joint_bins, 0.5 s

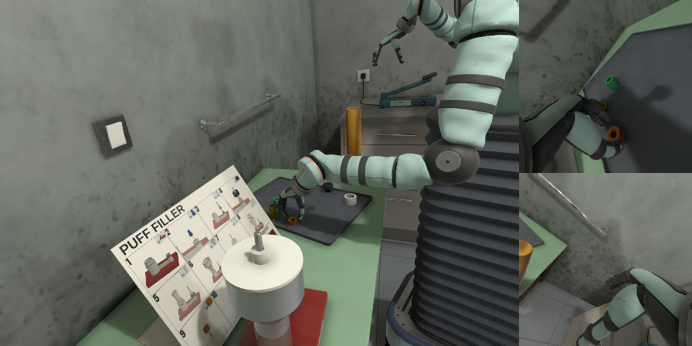R joints 41 63 -20 143 102 -129 112, 377 -223 398, 0 0 -100, 100 0 0, 81, tips 13 -10 103, 18 89 104, 3 90 105. L joints 0 20 6 87 39 -58 9, 422 377 31, 0 0 -100, -100 -4 0, 36, tips 13 -16 104, 18 -64 105, 3 -65 105. Torso joints 317. Base. Camera -59 957 489, 66 -65 -38, -73 -67 -13

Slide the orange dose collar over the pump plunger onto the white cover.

128 128 128 128 128 128 128 255 128 128 128 128 128 128 128 128 128 130 127 126 118 126 138 123 55 128 120 127 128 135 127 128 133 128 128 128 128 128
